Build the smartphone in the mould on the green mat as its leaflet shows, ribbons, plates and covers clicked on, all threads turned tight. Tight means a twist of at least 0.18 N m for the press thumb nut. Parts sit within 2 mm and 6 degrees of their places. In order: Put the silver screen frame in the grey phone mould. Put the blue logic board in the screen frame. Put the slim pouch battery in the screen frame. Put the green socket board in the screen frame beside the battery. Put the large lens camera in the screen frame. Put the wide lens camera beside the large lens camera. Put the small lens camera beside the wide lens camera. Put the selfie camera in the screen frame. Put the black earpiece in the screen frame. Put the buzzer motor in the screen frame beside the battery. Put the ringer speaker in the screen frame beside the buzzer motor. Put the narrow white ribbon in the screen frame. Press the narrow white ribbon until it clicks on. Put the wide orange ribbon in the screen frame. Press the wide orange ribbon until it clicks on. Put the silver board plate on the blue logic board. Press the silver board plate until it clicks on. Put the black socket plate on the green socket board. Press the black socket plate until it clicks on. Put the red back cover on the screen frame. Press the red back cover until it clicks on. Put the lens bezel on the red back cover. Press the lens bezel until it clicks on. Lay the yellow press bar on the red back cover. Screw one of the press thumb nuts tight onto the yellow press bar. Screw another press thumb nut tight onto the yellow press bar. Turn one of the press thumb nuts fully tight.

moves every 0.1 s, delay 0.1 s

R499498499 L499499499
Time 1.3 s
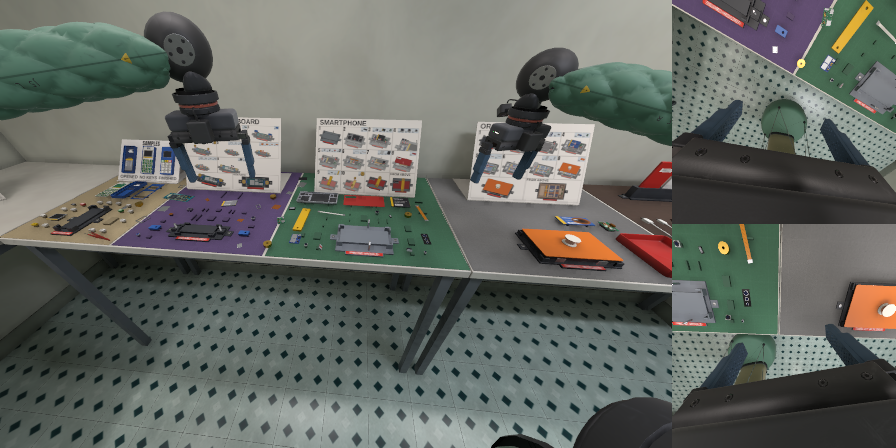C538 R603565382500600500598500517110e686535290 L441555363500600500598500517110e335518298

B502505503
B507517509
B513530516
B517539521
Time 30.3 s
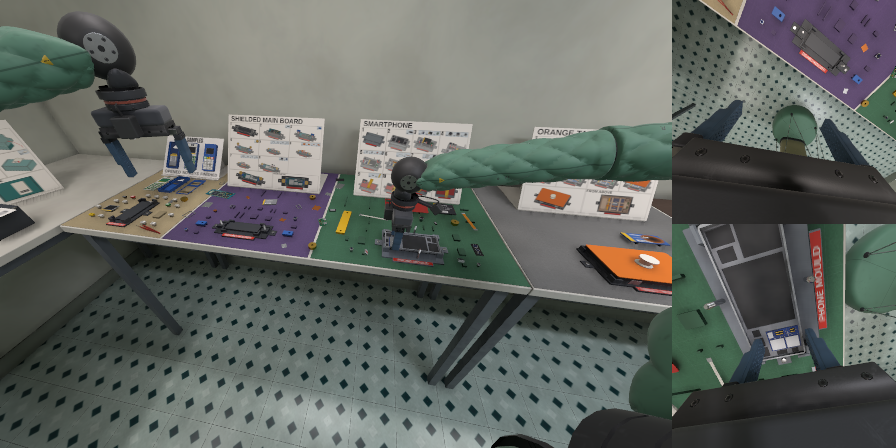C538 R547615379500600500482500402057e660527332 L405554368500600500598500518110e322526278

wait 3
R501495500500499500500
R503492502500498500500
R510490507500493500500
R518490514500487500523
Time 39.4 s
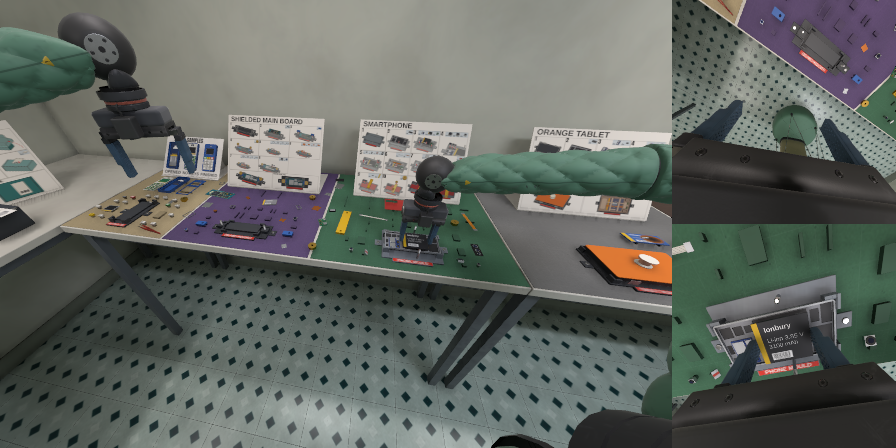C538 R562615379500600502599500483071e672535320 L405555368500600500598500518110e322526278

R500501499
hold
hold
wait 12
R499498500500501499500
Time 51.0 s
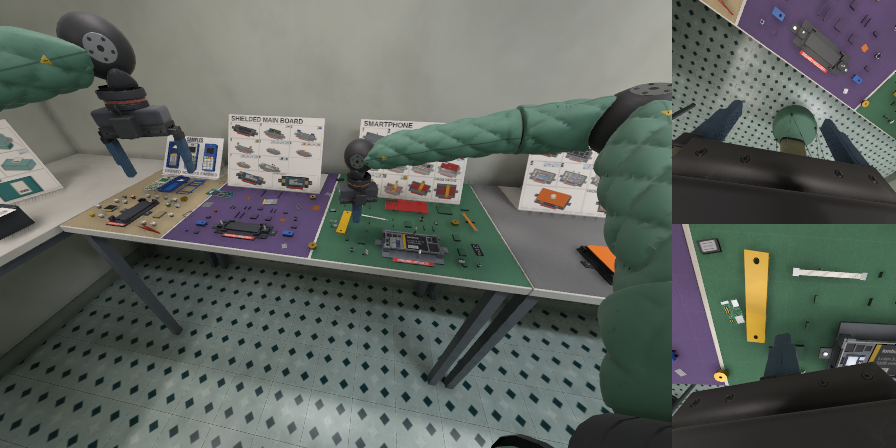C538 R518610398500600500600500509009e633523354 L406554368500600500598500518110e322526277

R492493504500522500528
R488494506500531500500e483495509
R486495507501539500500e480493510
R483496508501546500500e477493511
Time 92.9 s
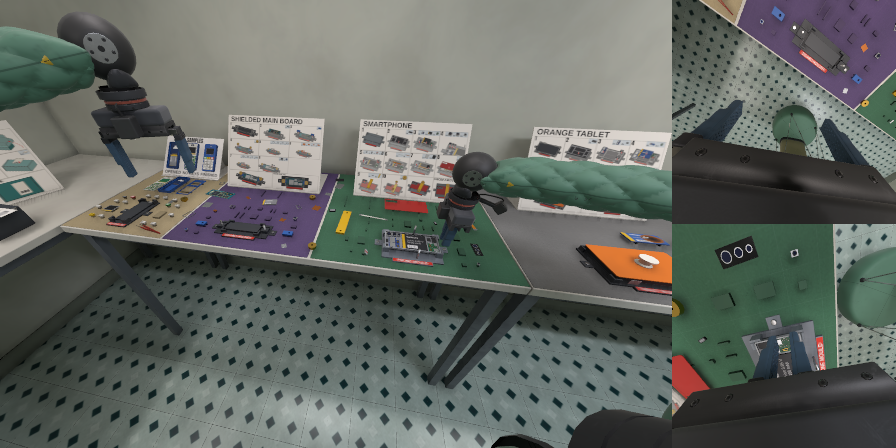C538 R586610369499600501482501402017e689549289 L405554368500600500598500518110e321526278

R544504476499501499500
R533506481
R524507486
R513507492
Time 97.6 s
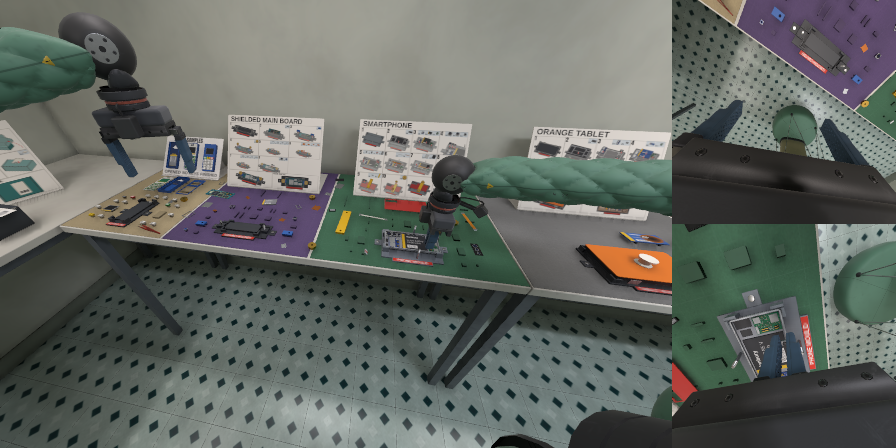C538 R562611371500600500482500402008e672535320 L405555368500600500598500518110e322526278

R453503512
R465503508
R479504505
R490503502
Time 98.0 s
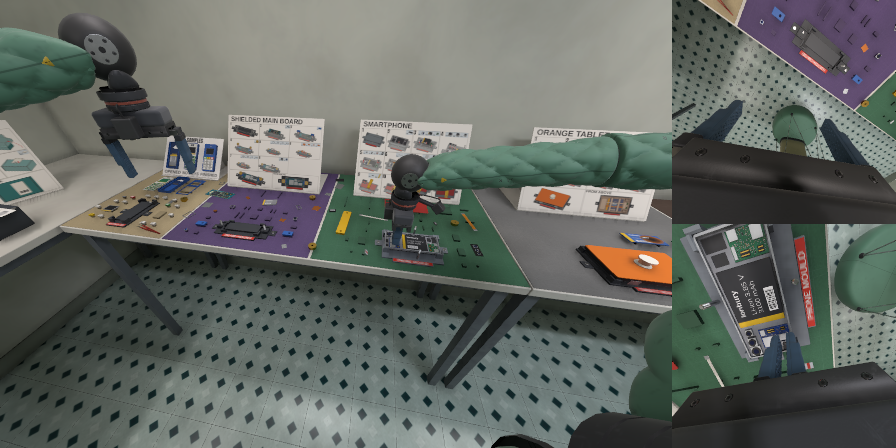C538 R544613376500600500482500402008e660532334 L405555368500600500598500518110e322526277

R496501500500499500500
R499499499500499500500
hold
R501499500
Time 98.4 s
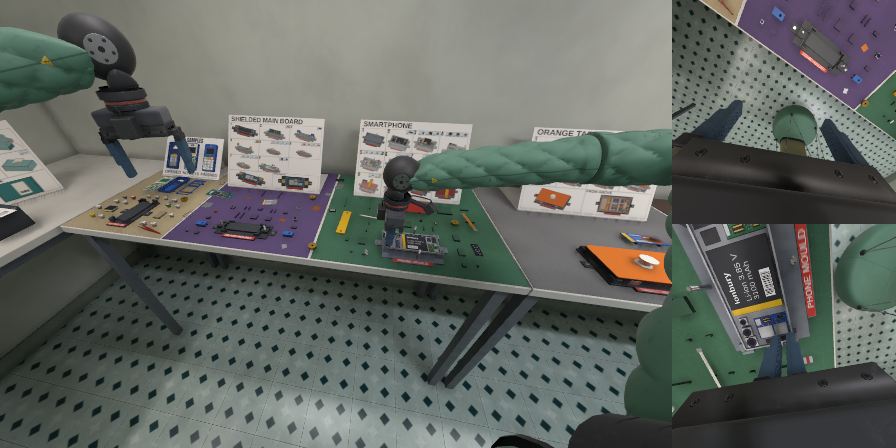C538 R542614377500600500483500402008e658532335 L405555368500600500598500518110e322526277

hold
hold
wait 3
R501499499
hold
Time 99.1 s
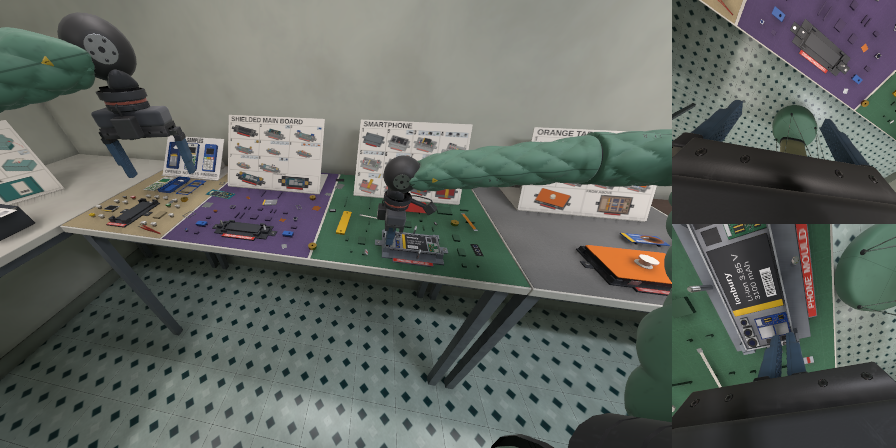C538 R542614377500600500482500402008e658532335 L405555368500600500598500518110e322526278

R501499498
hold
hold
R499500500
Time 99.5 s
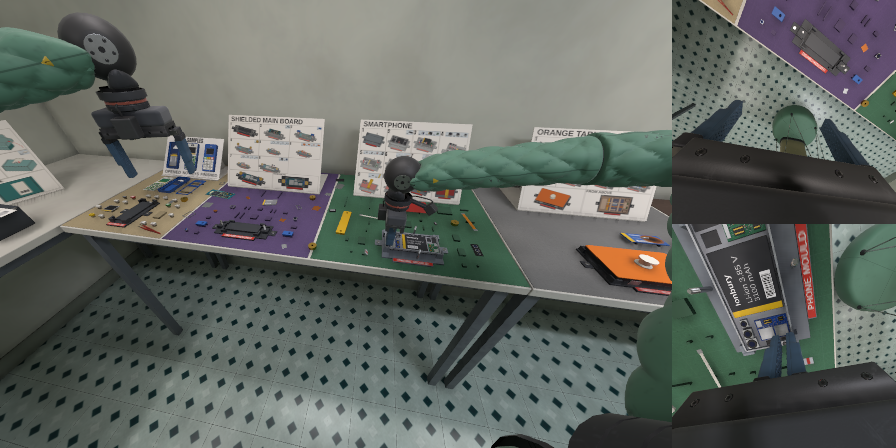C538 R542614377500600500482500402008e659532335 L405555368500600500598500518110e322526278

R499502500
hold
R500500499
hold
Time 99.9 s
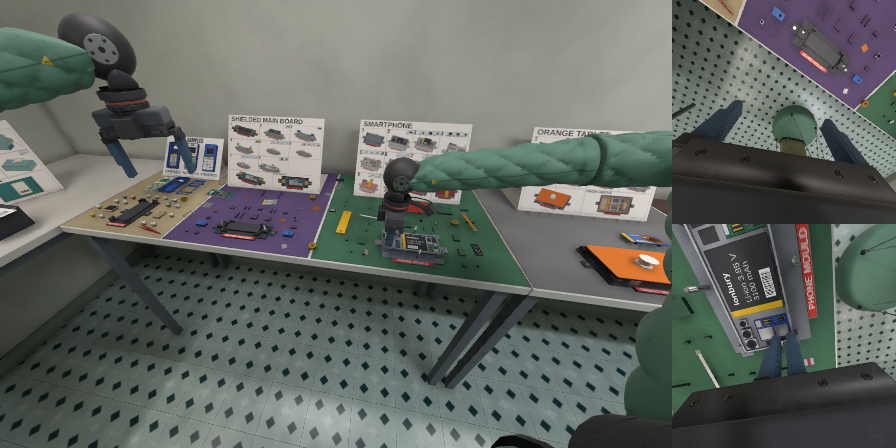C538 R542615377500600500482500402008e658533336 L405555368500600500598500518110e322526277

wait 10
R500499498
hold
hold
hold
hold
R500498499500501500500
hold
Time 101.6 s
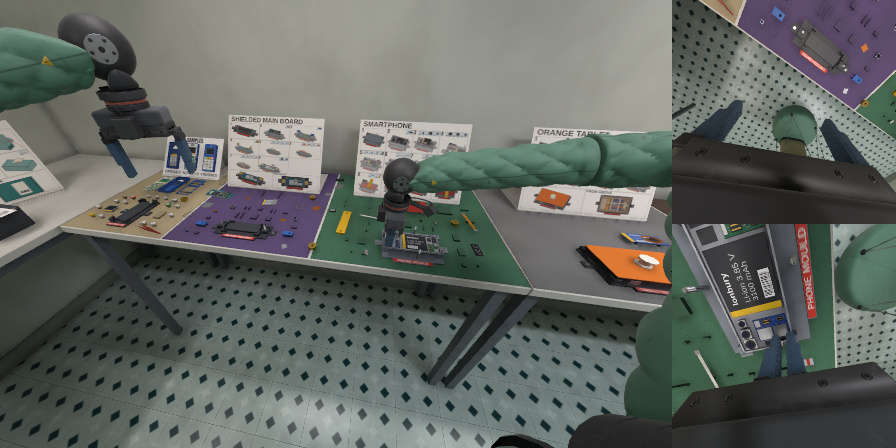C538 R542615376500600500482500402008e658533336 L405555368500600500598500518110e322526278

hold
R500499499
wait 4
R500499499500499500500
hold
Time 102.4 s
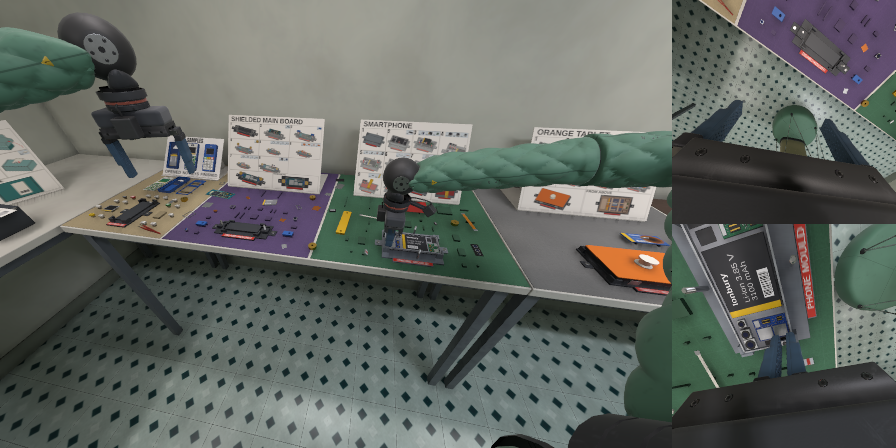C538 R542615376500600500482500402008e658533336 L405555368500600500598500518110e322526278

hold
R501498500
hold
hold
R500499499501499500513
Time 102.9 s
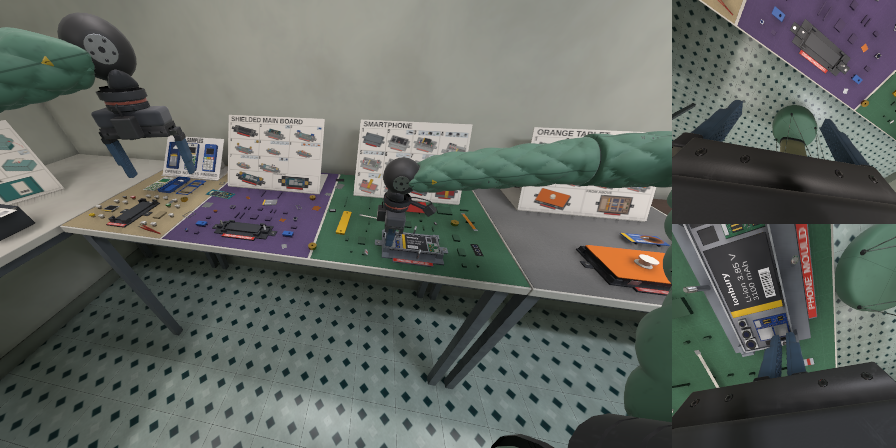C538 R542615377500600500483500402008e658533336 L405555368500600500598500518110e322526278

hold
R500499499500500500500
hold
hold
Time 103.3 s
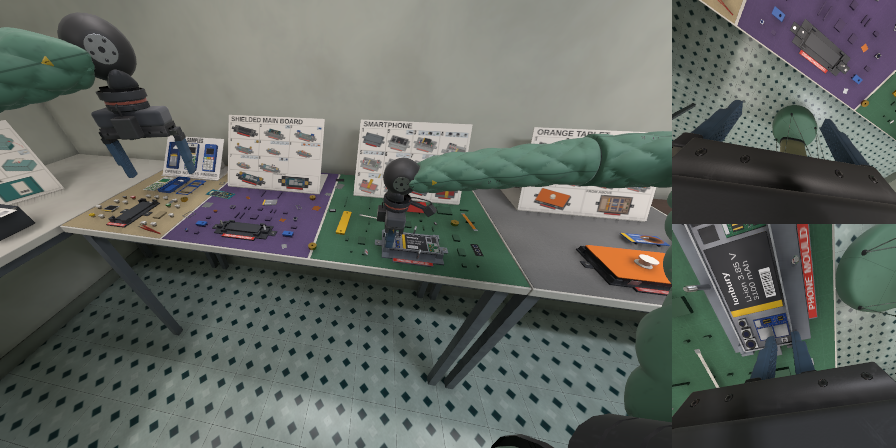C538 R542615377500600500483500401021e658533336 L405555368500600500598500518110e322526278

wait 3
R501496501
R503493504
R507493510e498497501
R510495515500500500479e500499500
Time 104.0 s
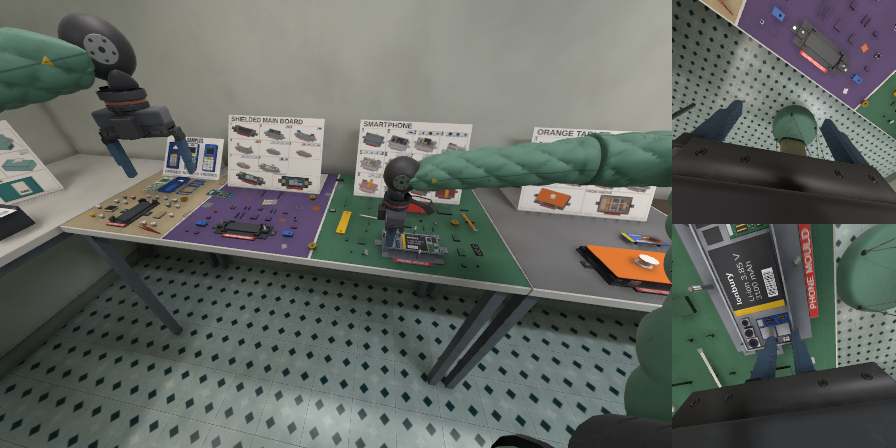C538 R543613378500600500483500401021e659532335 L405555368500600500598500518110e322526277

R511496518e499500501
R511498518500501500500
R508500513
R505502508
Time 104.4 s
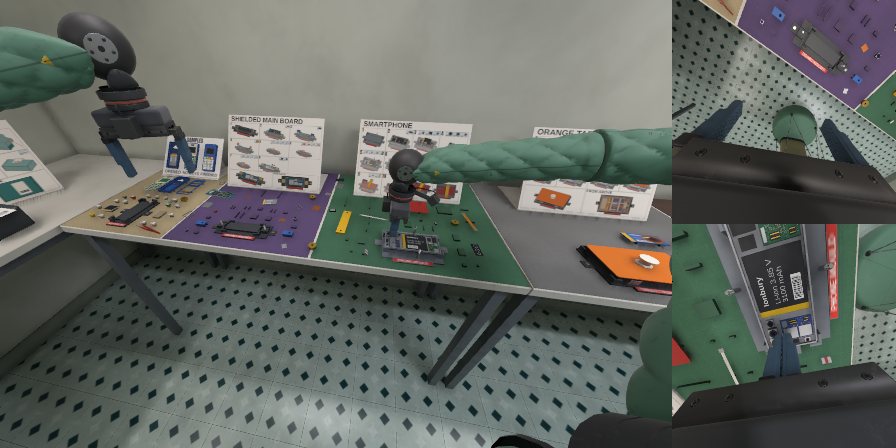C538 R547612385500600500482500402000e660532334 L405554368500600500598500518110e322526278

R502501503
hold
hold
hold
hold
